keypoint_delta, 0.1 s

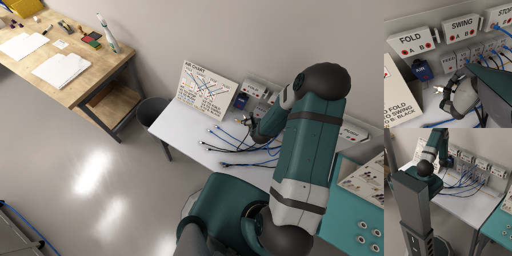R 298 807 446, -46 69 56, 89 30 35, 2, tips 17 34 106, 19 58 108, 6 45 63. Base. Camera 1846, 0 90 44, 100 0 0

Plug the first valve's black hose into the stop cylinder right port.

R543462473517498515510497507t502514492i502486491m500500500
